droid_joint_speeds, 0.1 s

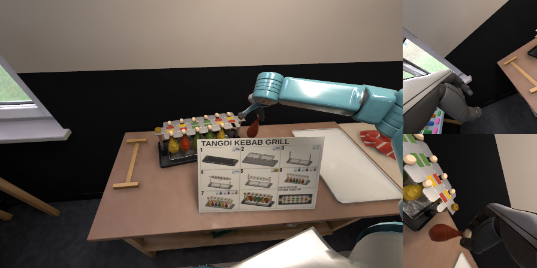R joints 80 63 -84 109 38 -85 53, 506 -410 229, -9 -42 -90, 98 -21 1, 8, tips 15 30 124, 15 61 126, 7 45 63. L joints 124 75 -113 112 76 -63 40, 489 373 334, 0 0 -100, -100 0 0, 20, tips 15 -22 124, 15 -71 126, 6 -43 74. Torso joints 391. Base. Head -20 46. Camera 118 -27 629, 66 -24 -71, -34 -94 0

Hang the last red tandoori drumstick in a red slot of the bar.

[-0.23, -0.41, -0.08, -0.15, -0.30, -0.19, 0.50, 1.00, 0.000, 0.000, 0.000, 0.000, 0.000, 0.000, 0.000, 0.000, 0.000, 0.00, 0.02, 0.00, 0.01, 0.00, 0.00, -0.01, 0.79, 0.000, 0.000, 0.000, 0.000, 0.000, 0.000, 0.000, 0.000, 0.000, 0.000, 0.000, 0.000, 0.00, 0.00, 0.00]
